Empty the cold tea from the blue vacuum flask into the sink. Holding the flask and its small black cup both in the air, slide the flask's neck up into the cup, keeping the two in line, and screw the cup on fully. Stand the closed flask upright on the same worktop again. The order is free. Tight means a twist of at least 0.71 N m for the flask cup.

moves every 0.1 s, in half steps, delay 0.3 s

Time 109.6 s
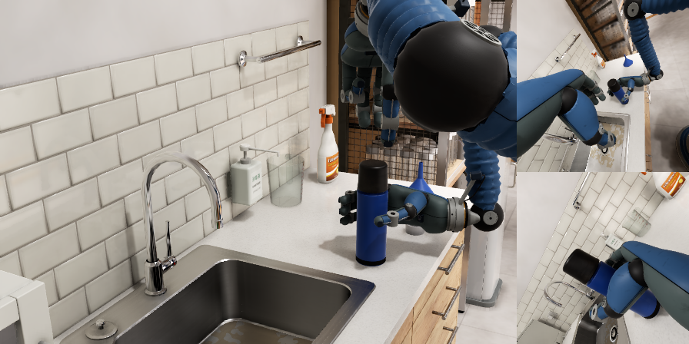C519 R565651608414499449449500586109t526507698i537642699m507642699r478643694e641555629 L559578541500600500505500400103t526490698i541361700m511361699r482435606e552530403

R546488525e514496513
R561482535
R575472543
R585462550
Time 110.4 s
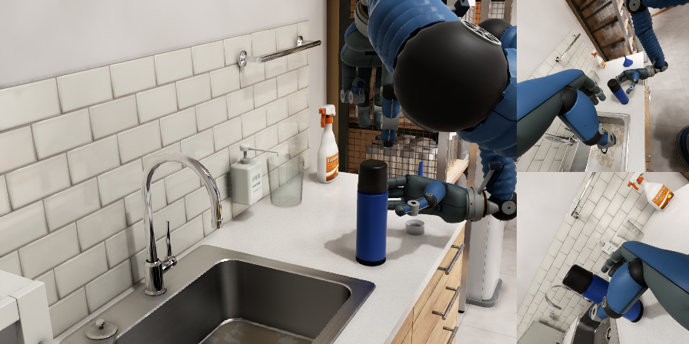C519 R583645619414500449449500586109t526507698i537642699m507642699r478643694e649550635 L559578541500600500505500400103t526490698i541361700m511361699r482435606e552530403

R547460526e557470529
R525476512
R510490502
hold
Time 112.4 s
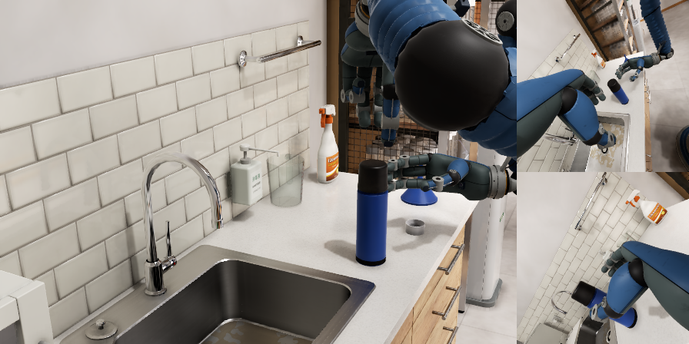C519 R594636625414499449449500586110t526507698i537642699m507642699r478643694e665541644 L559578542500600500505500400103t526490698i541361700m511361699r482435606e552530403

hold
hold
hold
hold
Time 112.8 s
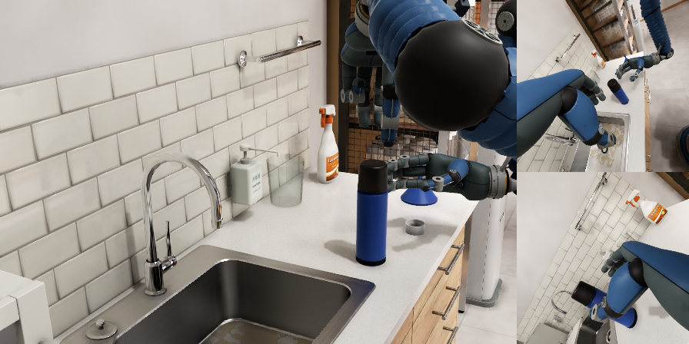C519 R594637625414499449449500586110t526507698i537642699m507642699r478643694e665541644 L559578542500600500505500400103t526490698i541361700m511361699r482435606e552530403

hold
hold
hold
hold
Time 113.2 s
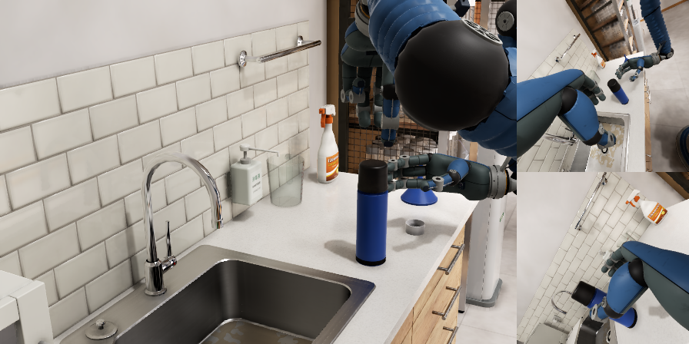C519 R594637625414499449449500586110t526507698i537642699m507642699r478643694e665541644 L559578542500600500505500400103t526490698i541361700m511361699r482435606e552530403

done
